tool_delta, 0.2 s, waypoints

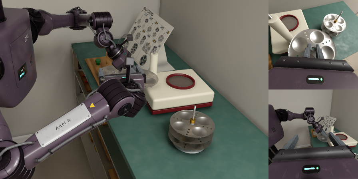R -29 470 879, -18 9 98, 98 -2 18, 110. L 39 631 1149, 70 71 -9, -12 -1 -99, 17. Base. Camera 837, 2 52 85, 100 -4 0

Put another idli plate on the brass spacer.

R500499499500500500500 L565555550498500502483 B500500500
